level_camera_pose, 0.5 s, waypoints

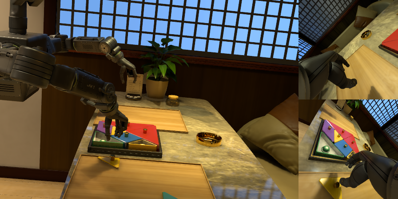R -86 439 1232, 0 100 1, 54 -1 84, 38, tips 13 14 104, 20 64 105, 6 64 105, -8 34 56, -18 33 50. L -68 337 1759, 10 99 0, -99 10 -2, 25, tips 12 -13 104, 13 -66 105, 5 -37 62, -8 -34 55, -18 -33 50. Base. Camera 539, 2 23 97, 100 -10 0
R478610558500600501554499584038t500500500i500500500m500500500r500500500l500500500 L483584690510599500401510498025t500500500i500500500m500500500r500500500l500500500 B500500500

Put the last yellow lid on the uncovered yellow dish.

R480622552500600500555500583038
